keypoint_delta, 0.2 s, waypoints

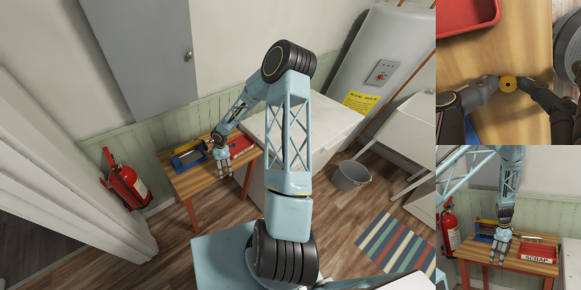R 16 891 638, 1 100 1, 34 0 -94, 25, tips 0 -26 176, 30 96 176, 0 22 178, -30 96 176. Camera 916, 0 75 67, 100 0 0

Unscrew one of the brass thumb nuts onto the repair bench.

R500497500498499504501499496t500499500i500500500m500501500r500500500
